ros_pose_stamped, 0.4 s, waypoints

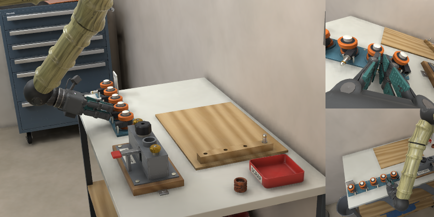R 601 10 51, 90 -3 -44, -3 -100 0, 10. Camera 311 -1546 686, 28 88 -38, 95 -32 -6
pose: {position: {x: 0.6006, y: 0.0102, z: 0.0506}, orientation: {x: 0.848, y: -0.013, z: 0.530, w: 0.008}}
gripper: {position: 0.0096}

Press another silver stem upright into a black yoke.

pose: {position: {x: 0.5930, y: 0.0106, z: 0.0515}, orientation: {x: 0.844, y: -0.018, z: 0.535, w: 0.009}}
gripper: {position: 0.0000}
